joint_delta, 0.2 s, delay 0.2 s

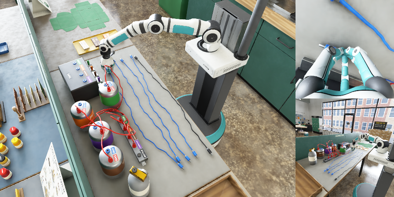R joints 33 77 46 0 56 -105, 660 -390 15, 1 0 -100, 30 95 0, 8, tips 0 -11 146, 5 -2 143, 9 8 146, -7 11 147, -14 -5 146. Torso joints 747. Base. Camera 1008 910 1285, -30 -56 -78, -88 47 0

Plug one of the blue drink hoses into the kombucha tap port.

R500487511498504502492t500516490i486505490m485484486r513480485l522507485 B500500500
